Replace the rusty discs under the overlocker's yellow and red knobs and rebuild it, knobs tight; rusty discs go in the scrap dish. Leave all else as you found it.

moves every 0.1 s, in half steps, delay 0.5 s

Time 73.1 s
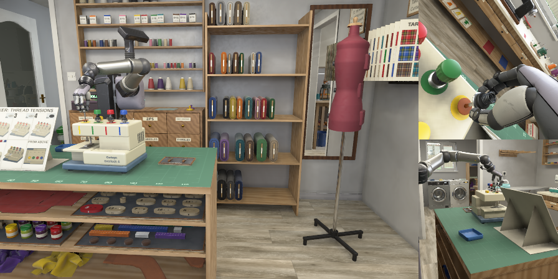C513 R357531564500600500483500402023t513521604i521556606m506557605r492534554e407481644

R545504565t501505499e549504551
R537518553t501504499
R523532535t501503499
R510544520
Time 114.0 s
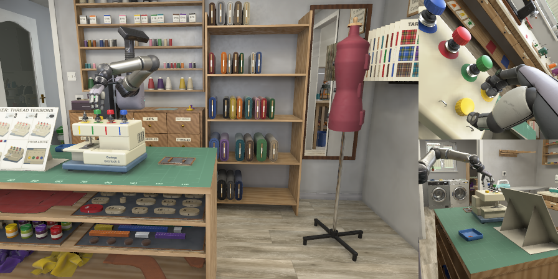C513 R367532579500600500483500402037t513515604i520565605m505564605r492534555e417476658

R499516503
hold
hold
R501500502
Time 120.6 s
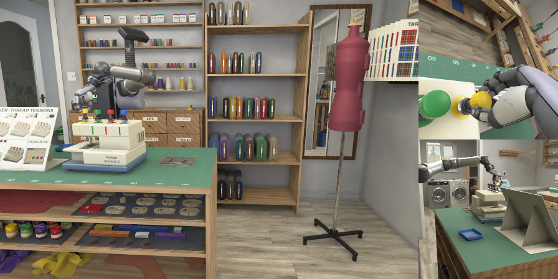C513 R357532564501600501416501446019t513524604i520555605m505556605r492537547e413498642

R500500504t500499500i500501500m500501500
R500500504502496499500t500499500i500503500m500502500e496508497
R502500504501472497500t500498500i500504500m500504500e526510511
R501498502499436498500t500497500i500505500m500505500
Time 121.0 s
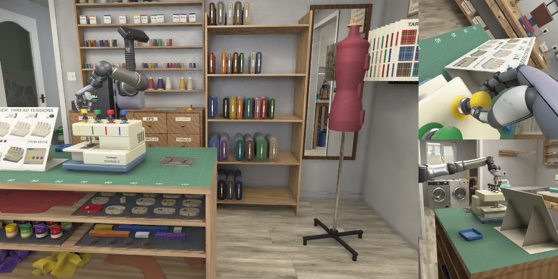C513 R357532564500600500400500508019t513524604i520555605m505556605r492537547e403503634

R501498502499404498500t499494500i500505500m500506500r500499504
R502498504500382500500i500504500r500497505e581480555
R500498504499374503500t500497500r500498505
R500498504499370503500t500499500r500499504e540438547
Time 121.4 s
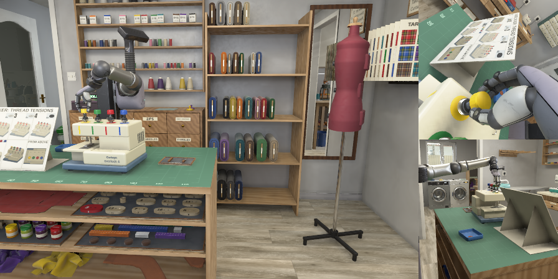C513 R357532564499600500404499528023t513521604i520556605m505557605r492537547e397502631

R497496504499370503500r500500504
R497496504497370504500
R496496505496372502500e445386511
R496498505496372502500
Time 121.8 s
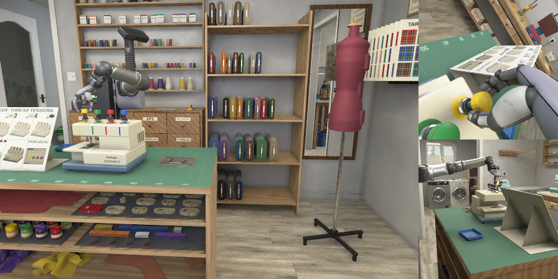C513 R357532564502600500402502482034t513516605i520562605m505563605r492535550e408502638

R496498502499370503500
R498498501499370503500e390446471
R500498500498368501500
R499498503497368499500
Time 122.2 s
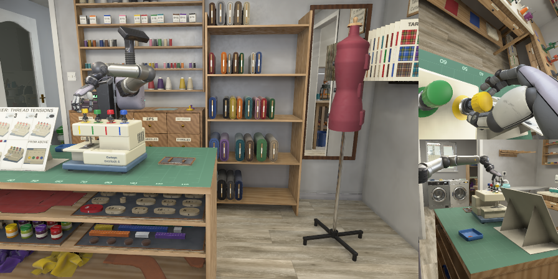C513 R357532564501600501441502419036t513515605i520563605m505564605r492534555e412488644

R499498503497370499500e393524450
R499500503497370499500e405556443
R499500503498374501500t500505500i499495500m500496500
R502500504500388500500m500495500
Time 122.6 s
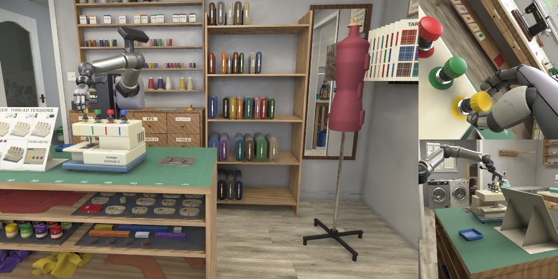C513 R357532564500600501512501401036t513515605i520563605m505564605r492534555e397473643

R503500505500410500500t500505500i500495500
R503500505500444500500t500505500i500495500m500495500
R503500505m500495500
Rt500504499i500498499m500499499
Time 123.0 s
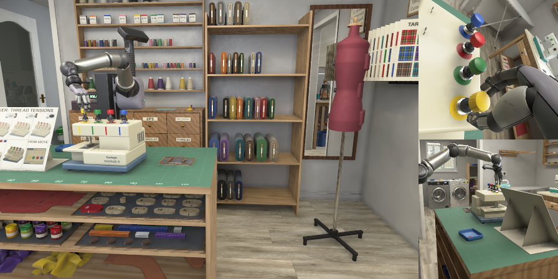C513 R356531564500600500577500436036t513515605i520563605m505564605r492534555e379475635

Rt501516495i499492497m500495497r500500498
Rt503527489i498486495m500489495
R502498504500500500500t504530487i498484495m500487495r500500498
Rt503524490i498486496m500490496r500500498
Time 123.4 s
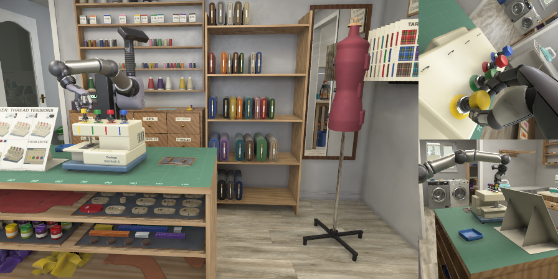C513 R356532563500600500599500487025t513521605i520558606m505558605r492534555e366485630

Rr500500498
R502496504500512500500t504524490r500500498
R502496504500534500500t504521492i498488496m499491497r500500498e531480508
R502496504500564500500t503517495i498490497m499493498r500500498
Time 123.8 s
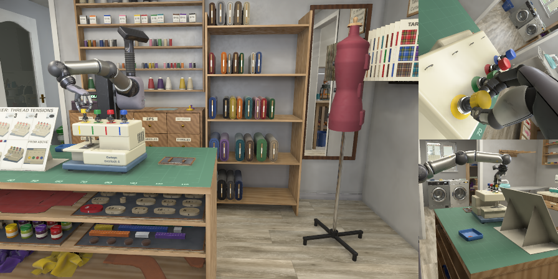C513 R356532564500600500600500491020t512524604i520556605m505556604r492534554e365486629

R504496503500592500500t503515495m500494498r500500498
R505498504500612500500t502514495i499491497m500495498r500500498
R504498503500622500500t502514496r500501498e604456543
R504498503501624502500t502517494i499490497m500494498
R504498503501626502500t503522492i498489497m500493497
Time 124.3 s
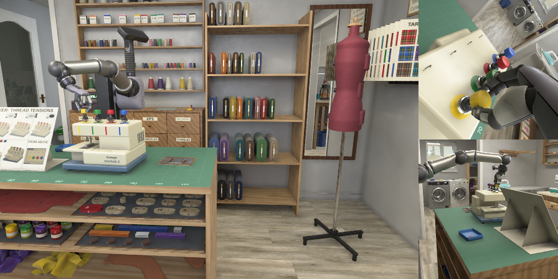C513 R356532564500600500599500485019t512524604i520556605m505556604r492534551e367484630

R504498503500626500500t503526490i498487496m500491496r500501499e609512540
R504498503500626500500t504527489
R503498501500626500500t504528489i498484495m500488496
R503498501498626501500e590580516
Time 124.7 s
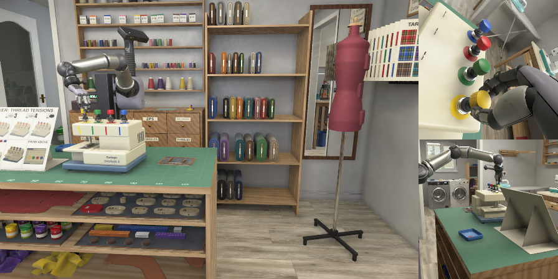C513 R356532564500600500573500432020t513523604i520556605m505555604r492534548e381475636

R503498501498626501500t504527489m500489496
R503498501501626502500t504524491i498487496m500490496e553616493
R503498501501626502500t504520494i499489497m500492497
R500498500501626502500t505516495i499490497m500493498
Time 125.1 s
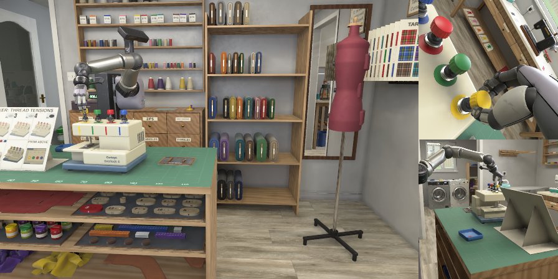C513 R356532564500600501509501400019t512524604i520556605m505555604r492536547e399475642

R500498500501628502500t504514496i499492498m500495498e461570455
R500498500501628502500t504512497i499493498m500496499
R500498500501618502500
R500498500501600502500t504513496m500495498
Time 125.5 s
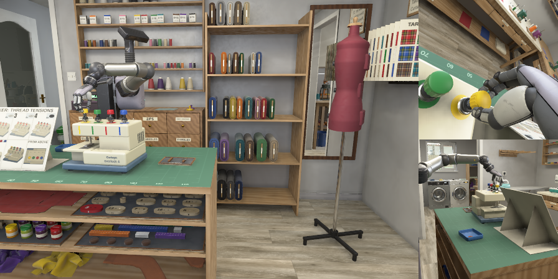C513 R357532564501600500440501420019t511524604i520555605m505555604r492536547e413490644

R499498503501572502500t502507498i499496499m500497499
R499500503501542502500t501500500i499500500m500499500
Rt500499500i500502500m500501500
Rt501498500i500503500m500503500
